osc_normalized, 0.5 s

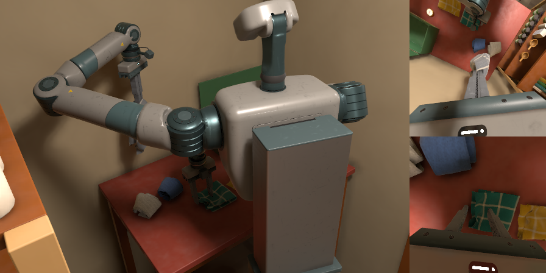R 370 160 26, 1 -5 -100, 34 -94 5, 59. L 533 346 422, 3 1 -100, -82 57 -2, 2. Base. Camera -766 358 980, 85 -17 -50, -24 -97 -7

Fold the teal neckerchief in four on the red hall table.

[0.003, -0.002, -0.055, 0.000, 0.000, 0.000, 0.08, 0.000, 0.000, 0.000, 0.000, 0.000, 0.000, 0.91, 0.000, 0.000, 0.000]
